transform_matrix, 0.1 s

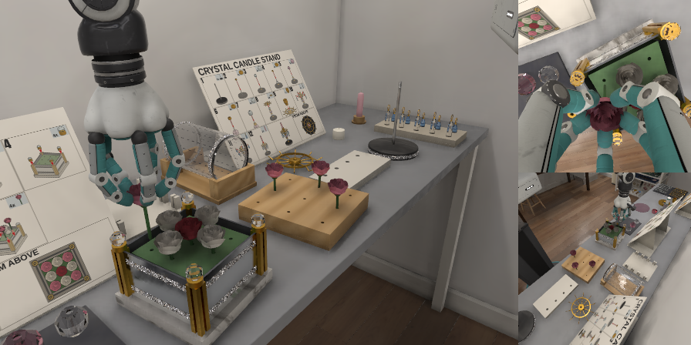R 592 364 190, 0 0 -100, -100 1 0, 30, tips 0 -23 145, 22 -7 145, 14 19 145, -13 19 145, -22 -6 145. Base. Camera 242 738 431, 38 -83 -41, -91 -40 -3
matrix: -0.010 -1.000 -0.003 0.592 -1.000 0.010 -0.005 0.364 0.005 0.003 -1.000 0.190; gripper: 0.030; thumb: 0.000 -0.023 0.145; index: 0.022 -0.007 0.145; middle: 0.014 0.019 0.145; ring: -0.013 0.019 0.145; little: -0.022 -0.006 0.145
base: 0.000 0.000 0.000

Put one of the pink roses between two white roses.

matrix: -0.010 -1.000 -0.003 0.593 -1.000 0.010 -0.005 0.364 0.005 0.003 -1.000 0.183; gripper: 0.015; thumb: 0.000 0.000 0.131; index: -0.011 0.002 0.122; middle: -0.005 -0.007 0.123; ring: 0.007 -0.008 0.122; little: 0.011 0.004 0.122
